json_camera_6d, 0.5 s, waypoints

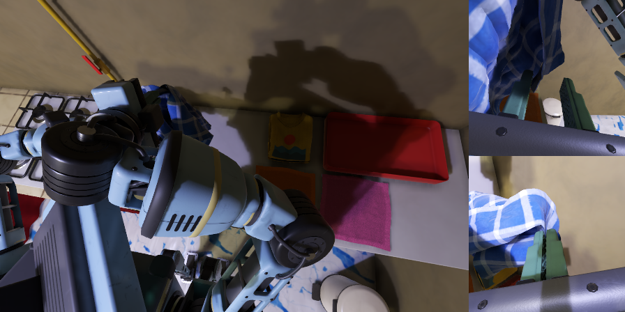R -154 -109 407, 5 -56 82, -10 -82 -56, 2. L -159 13 598, 92 33 -19, -38 88 -29, 34. Base. Camera 898, -11 -35 -93
{"right": {"position": [-0.154, -0.109, 0.407], "rotation": [-0.994, 0.053, 0.097, -0.098, -0.825, -0.557], "gripper": 0.002}, "left": {"position": [-0.159, 0.013, 0.598], "rotation": [-0.069, -0.342, -0.937, -0.378, 0.878, -0.293], "gripper": 0.034}, "base": [0.000, 0.000, 0.000]}

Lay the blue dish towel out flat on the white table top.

{"right": {"position": [-0.154, -0.109, 0.407], "rotation": [-0.994, 0.054, 0.097, -0.099, -0.824, -0.558], "gripper": 0.003}, "left": {"position": [-0.146, 0.016, 0.595], "rotation": [-0.070, -0.342, -0.937, -0.376, 0.879, -0.292], "gripper": 0.034}, "base": [0.000, 0.000, 0.000]}
